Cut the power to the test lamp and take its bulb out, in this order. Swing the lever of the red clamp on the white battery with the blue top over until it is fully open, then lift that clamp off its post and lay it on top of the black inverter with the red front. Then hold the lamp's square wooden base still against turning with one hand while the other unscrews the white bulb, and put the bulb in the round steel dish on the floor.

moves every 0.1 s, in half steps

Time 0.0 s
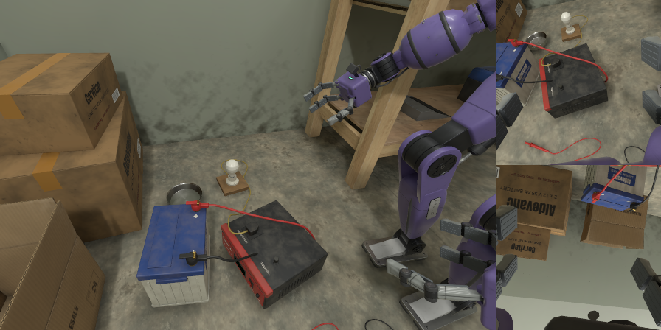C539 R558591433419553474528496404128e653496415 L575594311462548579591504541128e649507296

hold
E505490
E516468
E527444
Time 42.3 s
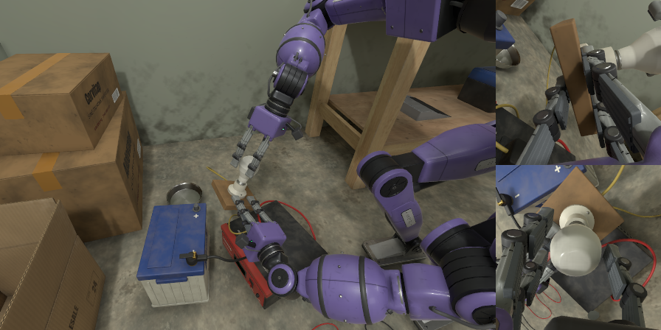C539 R504611391463591483548535580067e558526474 L499638374459500591537409517020e593595296

R502500498463594482500e558580497
R502500500471574487500
R502500500486534495500
hold
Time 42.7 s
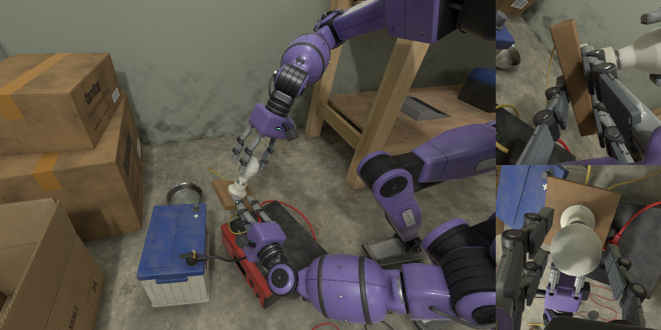C539 R504611391463591483583541537067e568538473 L499638374459500591537409517020e593595296

hold
R500500498500500500475
hold
R500500500
hold
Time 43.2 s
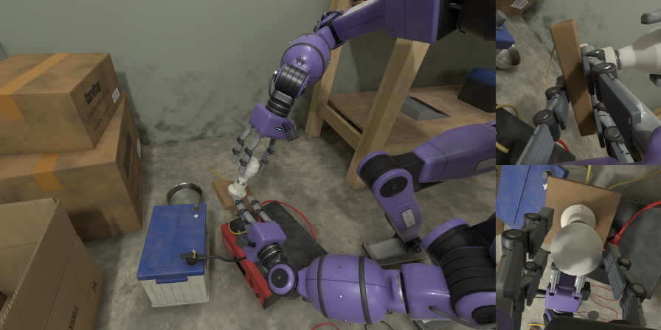C539 R504611391463591483584541537067e568539473 L499638374459500591537409517020e593595296

hold
hold
hold
hold
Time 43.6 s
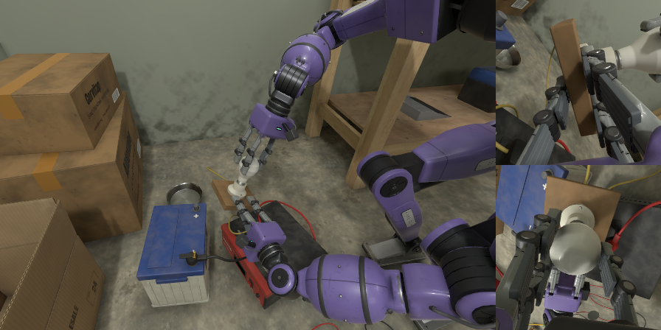C539 R504611391463591483583541537050e568539473 L499638374459500591537409517020e593595296

R498498500510478504500
R498498500525438513500e454440506
R498498502537412518500
R498498502539406518500
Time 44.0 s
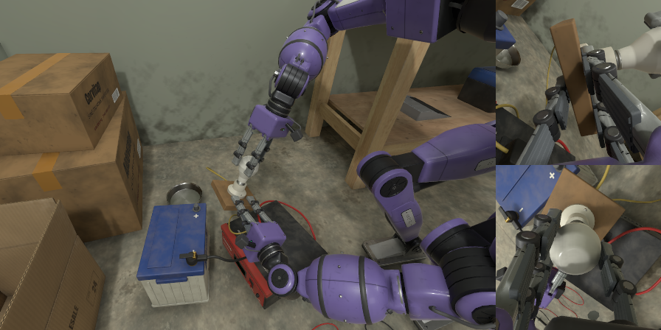C539 R504611391462591483565539565050e560528474 L499638374459500591537409517020e593595296

R498498502539404516500
R498498502541404516500
R498498502541406518500
R498498502541406518500
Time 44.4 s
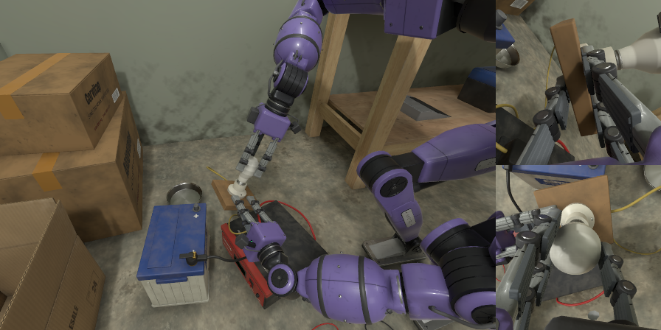C539 R504611391463591482487514598050e550515473 L499638374459500591537409516020e593595296

R498498500541406518500
R498498500541406520500
R498498500541406520500
R498498500541406520500
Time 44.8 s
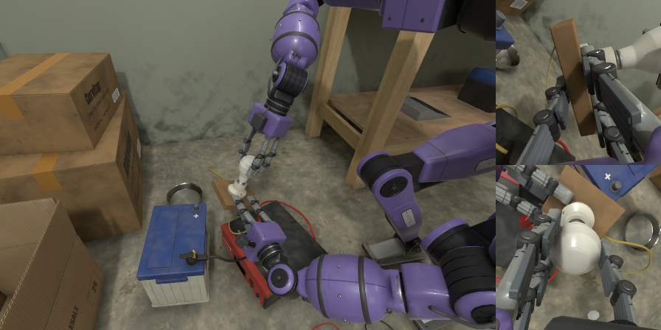C539 R503610391463591482424482563050e546510471 L499638374459500591538409517020e593595296

R498498500541406520500
R498498498541406520500
R500496498539406520500
R500496498539406518500
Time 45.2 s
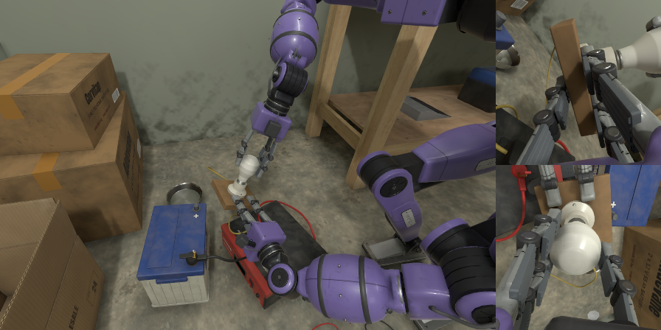C539 R503610390463591483409461489050e543508470 L499638374459500591537409517020e593595296

R502496500539406518500
R502496500539404518500
R502496500541404518500
R504494500541406518500
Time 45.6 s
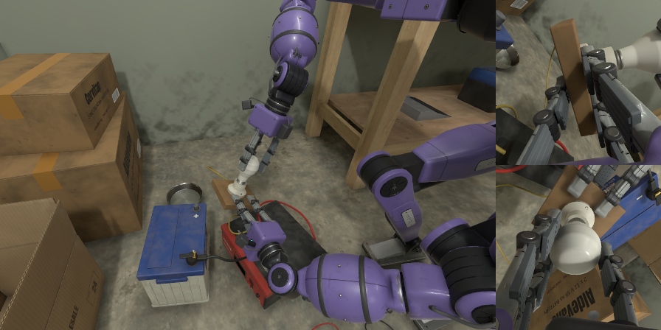C539 R504610390463591482450464421050e542506469 L499638375459500591537408516020e593595296

R504496502541406518500
R504496502539406518500
R502498500529426513500
R500498500516466507500
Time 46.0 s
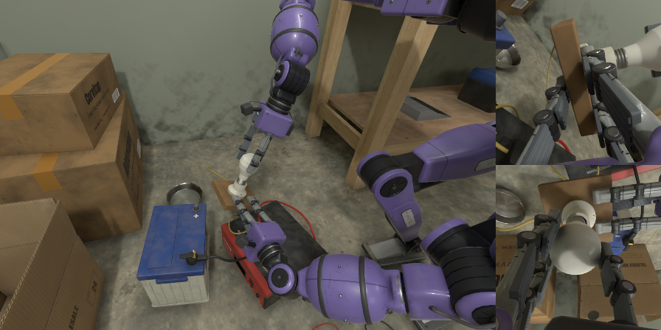C539 R504609390463591483514487402050e541504468 L499638374459500591537409517020e593595296

hold
hold
R500500502500500500500
hold
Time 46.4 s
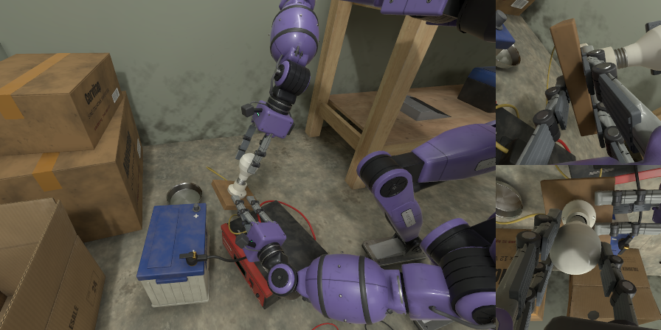C539 R504609390463591483518489402050e541504468 L499638374459500591537409517020e593595296

hold
R504494502
R508486502
R510480504
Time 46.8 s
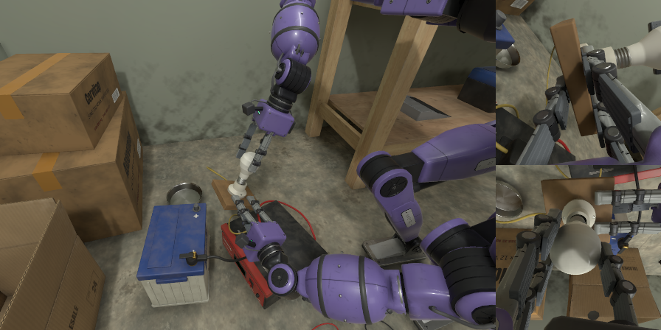C539 R505608390463591483518489402050e541502468 L499638374459500591537409517020e593595296

R510478504500502500500
R508476506494516500500
R502476508488532499500
R483490517482548499500
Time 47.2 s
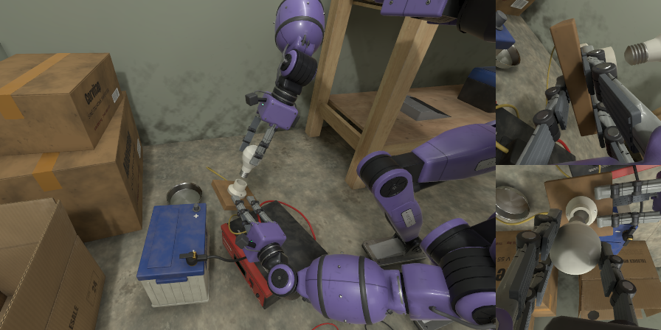C539 R506602392461591484505485401050e542496468 L499638374459500591537409517020e593595296

R463506528478558497500
R450516534474564497500
R448516534474566499500
R450516534472566501500
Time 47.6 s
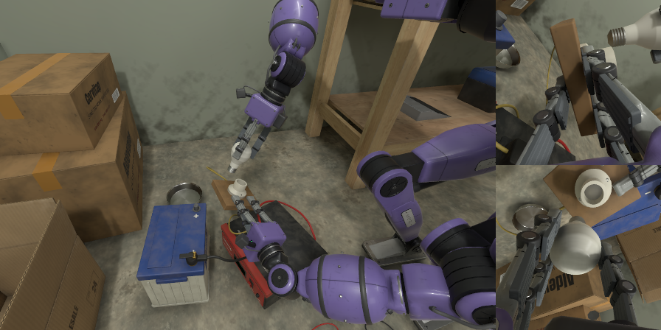C539 R497605399456589487459467415050e543496469 L499638374459500591537409517020e593595296

R450516534470564501500
R448516536470564501500
R448516536470564503500e496512500
R448516534468564503500
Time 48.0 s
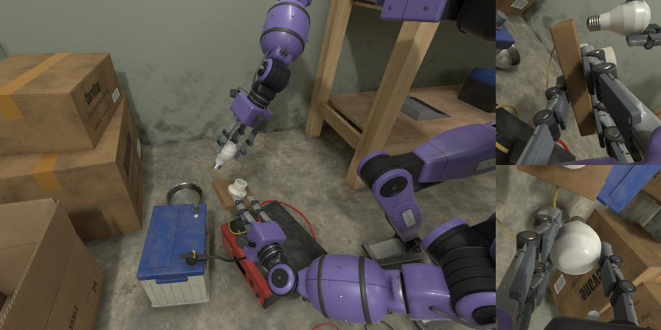C539 R485609407449586490426451454050e542499469 L499638374459500591537409517020e593595296

R448516534466564502500
R450518536466564502500
R448516534466562504500
R448516536464560506500
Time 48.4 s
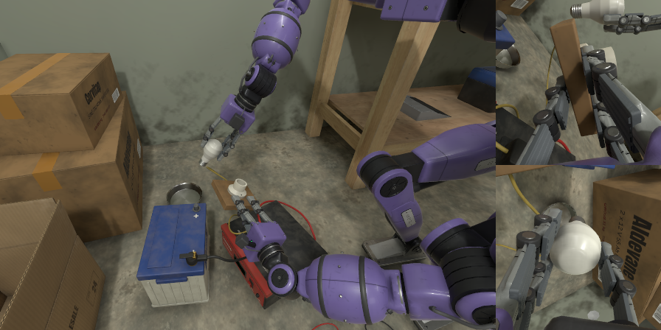C539 R475612413444583494417444501050e542504469 L499638374459500591537409517020e593595296

R448516536462560506500
R448516536462560506500
R450516534462560506500
R450516534460560506500
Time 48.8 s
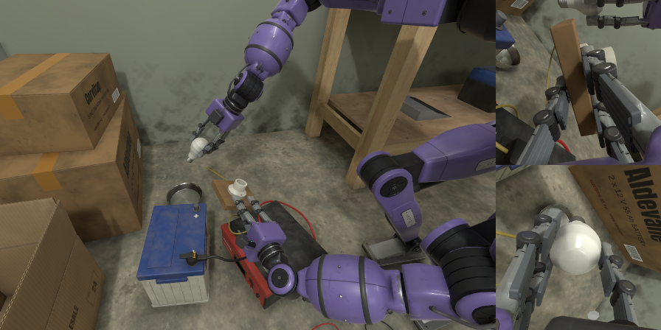C539 R462617422438578497436451559050e544512470 L499638374459500591537409517020e593595296

R448516536460558508500
R448518534460556510500
R452522534460554510500
R457528530462548508500e510562490
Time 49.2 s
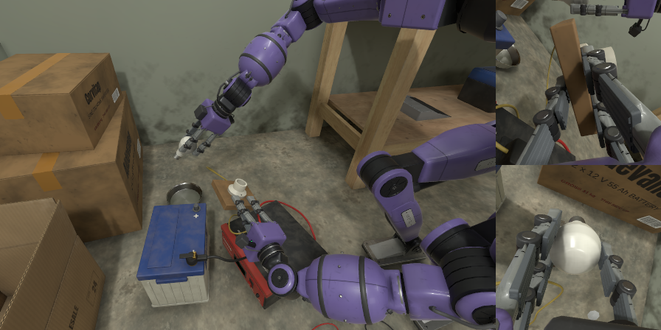C539 R451621430433574501472473592050e547525469 L499638374459500591537409517020e593595296

R463538526466542508500
R469552521472534509500
R477566517478528507500
R486578509484520503500
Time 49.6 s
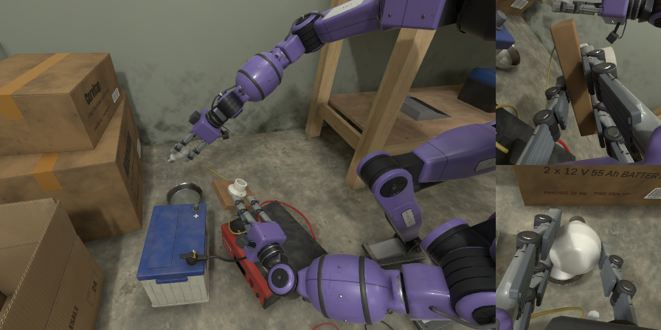C539 R443632435430571504500495600050e549542465 L499638374459500591537409517020e593595296

R492590504490514504500
R498602500494508504500
R504610498
R504606496
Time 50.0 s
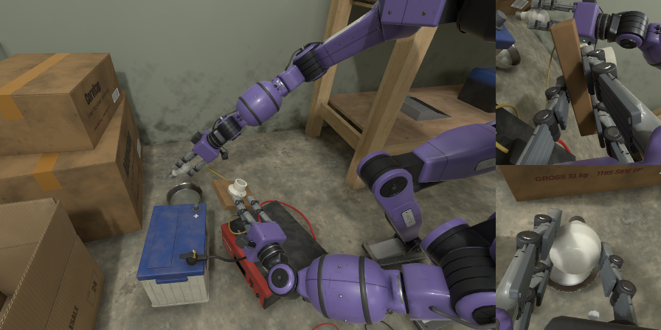C539 R442654436429570504507501600050e551561453 L499638374459500591537409517020e593595296

R504596496
R504576494
R504554494
R502528496
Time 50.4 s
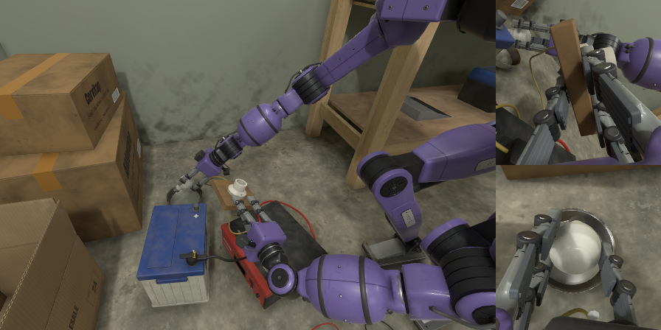C539 R443672436429570504507501600050e550573439 L499638374459500591537409517020e593595296

hold
hold
hold
hold
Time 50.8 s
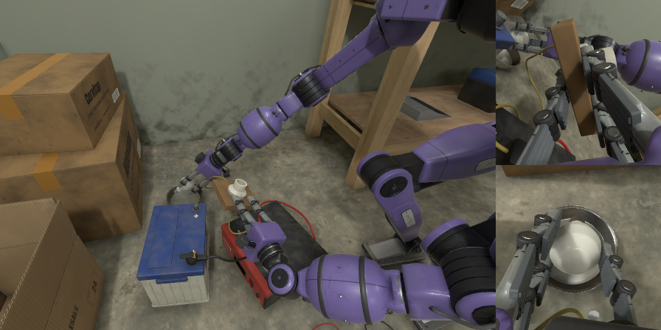C539 R444673435429570504507500600050e550573438 L499638374459500591537409517020e593595296

R498516500
R498532500
R500538498
R500538500
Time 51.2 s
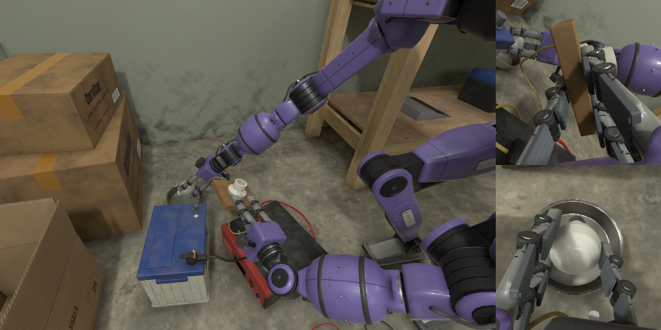C539 R443680436429570504506500600050e548576432 L499638374459500591537409517020e593595296

R500534500
R502530498
R506522498
R504514498500500496518
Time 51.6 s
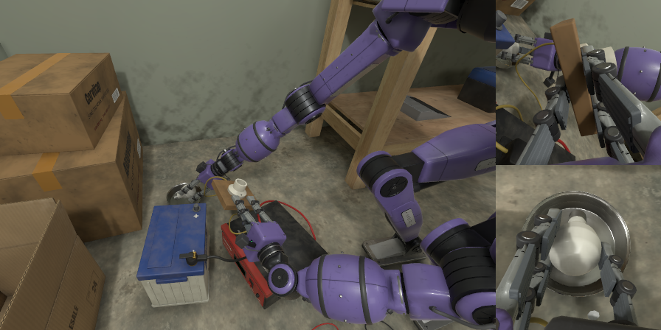C539 R443685435428569504506501600050e544579421 L499638374459500591537409517020e593595296

R500506500500500496500
hold
hold
R500500500
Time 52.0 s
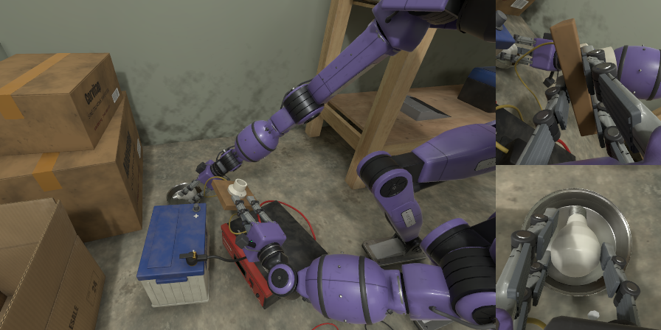C539 R443685435429570504506500600063e542579420 L499638374459500591537409517020e593595296

hold
hold
hold
R500474502498504500500
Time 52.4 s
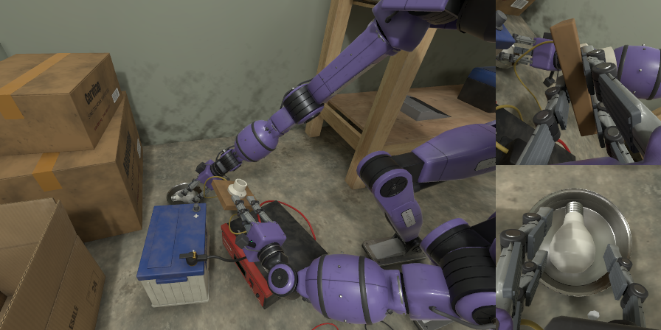C539 R443684435429570505507501600068e542579420 L499638374459500591537409517020e593595296

R502452500494508500500
R510432498490510498500e531454607
R510412494486512495500e521434611
R514396497484514495488e519424605
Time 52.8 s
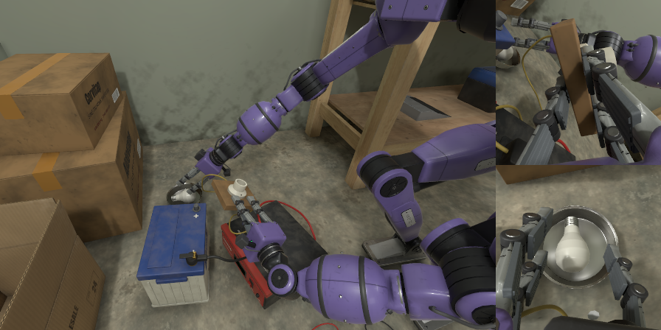C539 R445667435431572505516508598068e550570443 L499638374459500591537409517020e593595296

R516386495484516495500
R516380495484516493500
R518378493482516493500
R518380491482518495500
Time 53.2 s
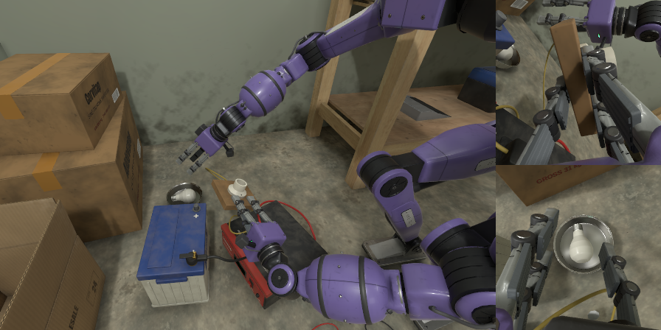C539 R450641433435576505530519594056e553552461 L499638374459500591537409517020e593595296

R521384489484518495500e506414550
R527394485484518495500e504418542
R535406478484518495500e509432532
R546426466486520495500e515452525
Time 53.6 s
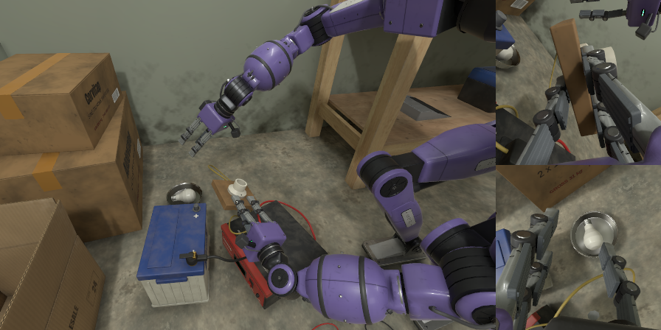C539 R457619429439579505543528586056e556535470 L499638374459500591537409517020e593595296

R554444454486520495500
R565464445484520495500
R575480435486520495500
R583494428486520495500e528546493
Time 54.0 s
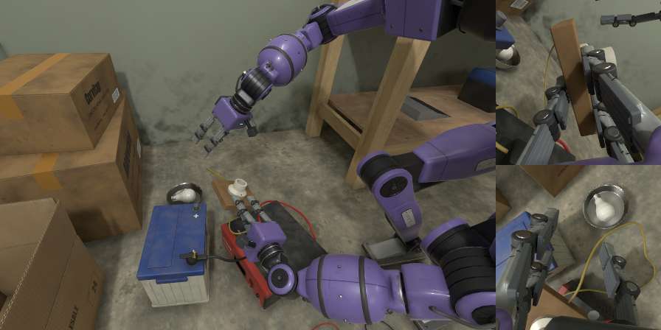C539 R473613416443582506557535575056e561535473 L499638374459500591537409517020e593595296

R587502424486520495500e529556487
R588506422486520495500e527566479
R586506422488520495500e525574471
R575508431490518498500e523570469
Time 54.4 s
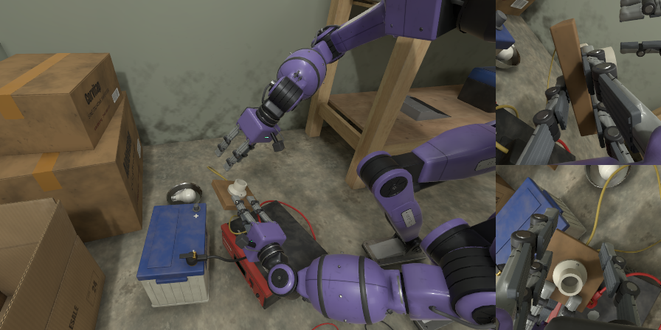C539 R493614399446584506568539562056e567548469 L499638374459500591537409517020e593595296

R554510446490514498500e519558469
R532516463494510498500e511544474
R513520477
R499526486498502498500
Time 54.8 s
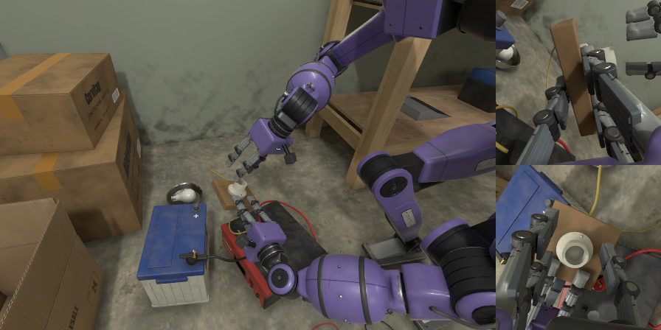C539 R499618392447585506572541556056e570559463 L499638374459500591537409517020e593595296

R490532490
R488532493
R488530493
R490522496500500500460
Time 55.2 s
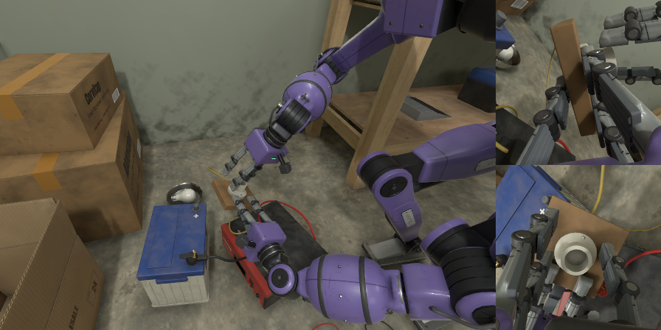C539 R496625390448585506573540555056e570563459 L499638374459500591537409517020e593595296

R496510498500500500460
R500500500500500500460
hold
R500500500500500500460
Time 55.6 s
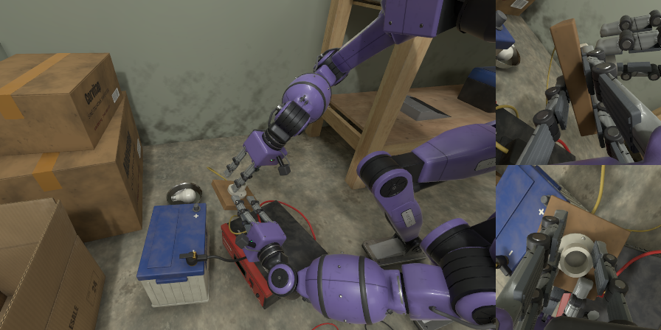C539 R496625390448585506573540555035e570564459 L499638374459500591537409517020e593595296

R500500500500500500463
hold
R500500500500500500500
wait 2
L500498500500500502526
hold
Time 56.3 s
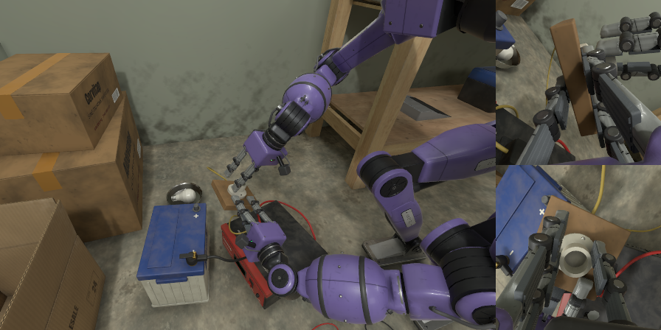C539 R496625390448585506573541555035e570564459 L499638374459500591537409517020e593595296

hold
hold
hold
hold
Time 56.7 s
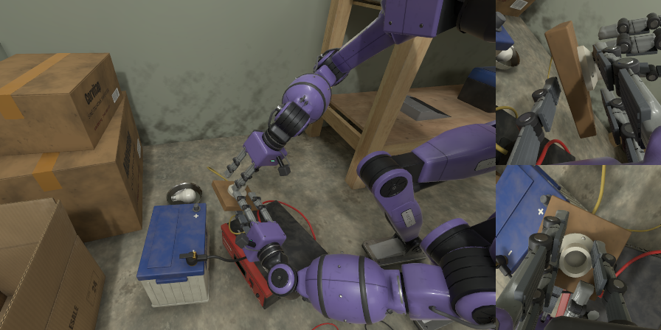C539 R496626390448585506573540556035e570564459 L499638374459500591538409517046e593595296

hold
hold
R496498508e498488510 L504500490
R489498524e497476520 L513500473
R482500545 L522500455
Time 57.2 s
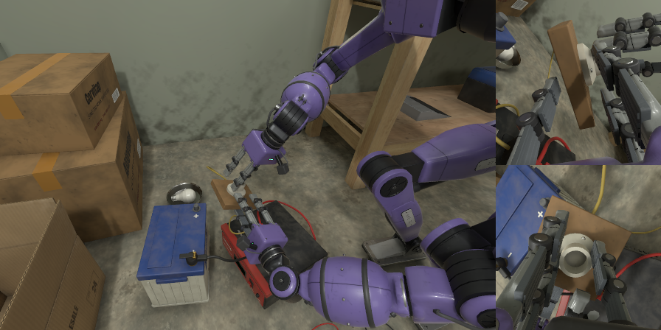C539 R495626392448585506573540555035e569561460 L500638371459500591538409517046e595596294

R477502567502500498500 L527494443
R478510581502500496500e502444538 L529486437
R484518589504500492500 L527476435
R488522594506500490500 L527468437
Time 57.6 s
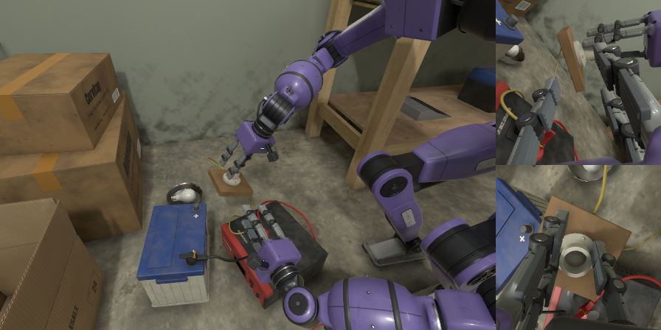C539 R490628409452587507574536556035e570550468 L506635358459500591538409517046e604596284

R490524594506502490500 L527464439
R490526592507502488500e493456520 L524468447
R490530588507500488500e487460515 L520474457
R490536584507500488500e488472509 L513482471
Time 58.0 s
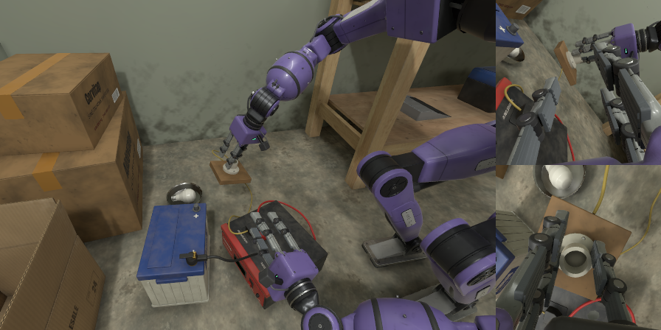C539 R488635430460591511577527558035e569541473 L511628346459500591538409517046e613595275

R493542578507500488500e488488501 L507490486
R491548572506500490500e484500495
R491556566506500490500
R493564560505500488500
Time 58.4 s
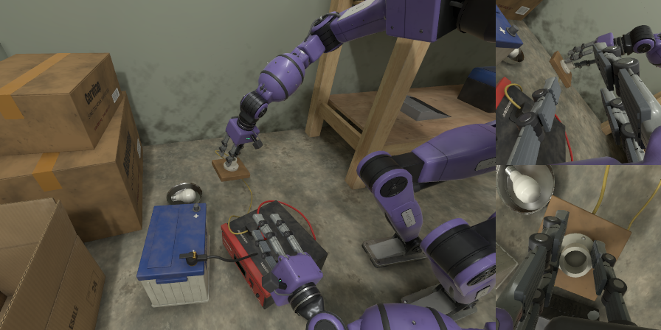C539 R486646446468593516579517559035e565541472 L512627344459500591538409517046e614595273

R494570554505502488500
R492576552507500488500
R494580546507500488500
R494578542504500490500
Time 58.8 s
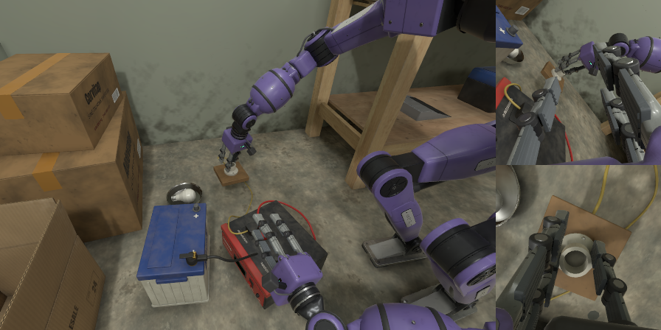C539 R484664458477595519580507559035e560551465 L512627345459500591538409517046e614595273

R494574538504500490500
R495562530504500492500
R497546518504500496500
R500534510502500498500
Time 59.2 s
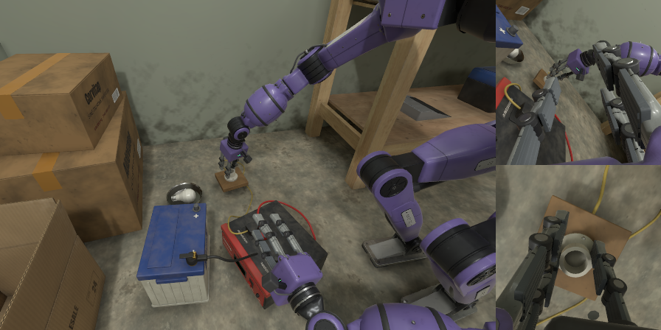C539 R483678464483596522581501559035e555561455 L512627345459500591538409517046e614595273

R502530502
R500530500
R498528498
R500518500
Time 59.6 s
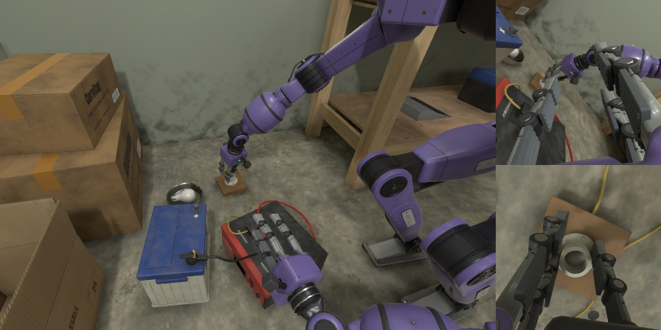C539 R483685465483596522581501559035e553567448 L512627345459500591538409517046e614595273

R502506500
hold
hold
R500500500
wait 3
R500500500500500500525
hold
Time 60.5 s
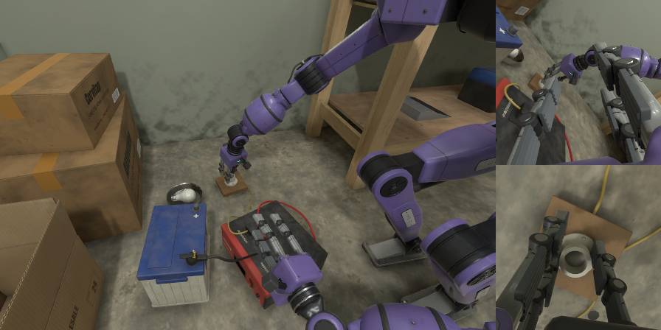C539 R482686465483596522581501559034e553567448 L512627345459500591538409517046e614595274

hold
hold
hold
hold
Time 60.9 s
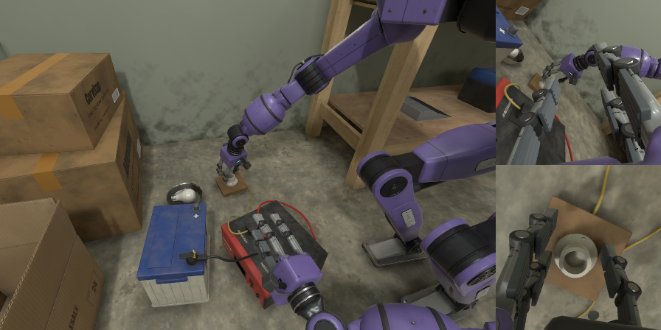C539 R482686465483596522581501559060e553567448 L512627345459500591538409517046e614595274

hold
hold
R502494500
R504476498
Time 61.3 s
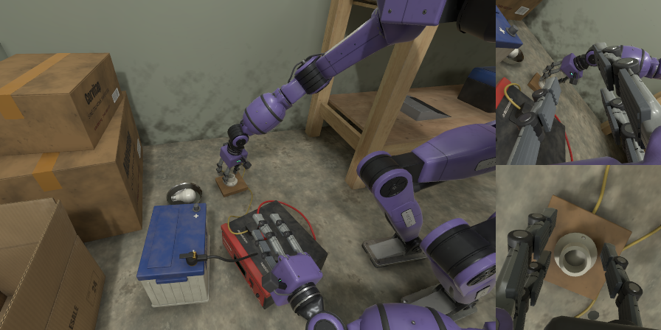C539 R483685465483596522581501559060e553566449 L512627345459500591538409517046e614595274

R510452494500500500530
R519430489
R527418481
R535414476
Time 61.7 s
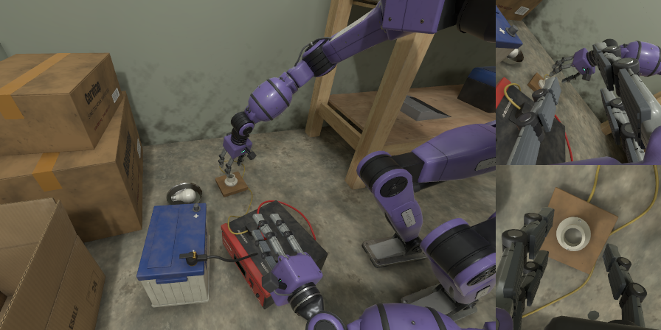C539 R487668461483596522581501559073e559556461 L512627344459500591538409517046e614595274

R541416474e524428555
R539422474e518426547
R533432475
R527448481
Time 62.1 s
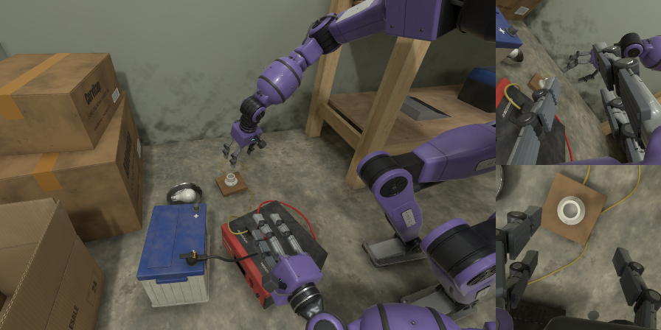C539 R495652456482596522581501559090e564541471 L512627344459500591538409517046e614595274

R519466487
R508484494
hold
hold
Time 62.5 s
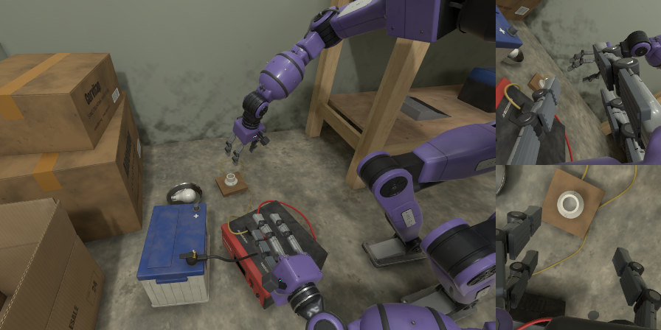C539 R497649455483596522581501559090e565537473 L512627345459500591538409517046e614595274

hold
hold
hold
hold
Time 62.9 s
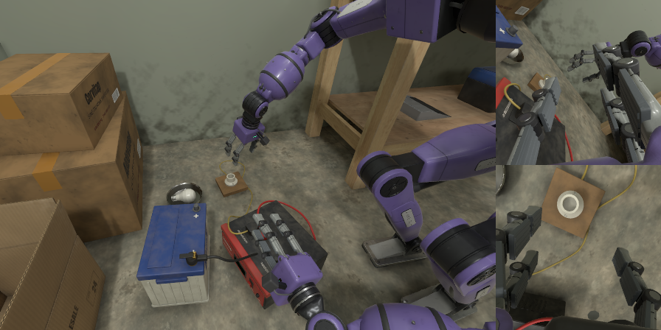C539 R497649455483596522581501559090e565537473 L512627345459500591538409517046e614595274

hold
hold
